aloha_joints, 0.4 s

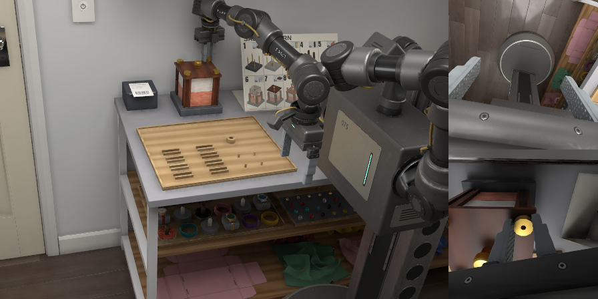R joints -39 122 -28 30 -72 73 125, 271 -852 178, 0 0 -100, -97 -23 0, 24. L joints 162 15 -122 117 -46 57 -165, 370 112 307, 0 0 -100, 0 -100 0, 110. Torso joints 568. Base. Camera 927 1041 982, -32 -79 -52, -94 33 8
[2.819, 0.253, -2.136, 2.037, -0.795, 0.987, -2.875, 1.00, -0.686, 2.126, -0.493, 0.531, -1.253, 1.272, 2.177, 0.22, 0.568, 0.000, 0.000, 0.000]

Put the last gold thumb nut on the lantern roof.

[2.820, 0.254, -2.135, 2.040, -0.794, 0.985, -2.873, 1.00, -0.560, 2.141, -0.551, 0.672, -1.119, 1.197, 1.987, 0.36, 0.569, 0.000, 0.000, 0.000]
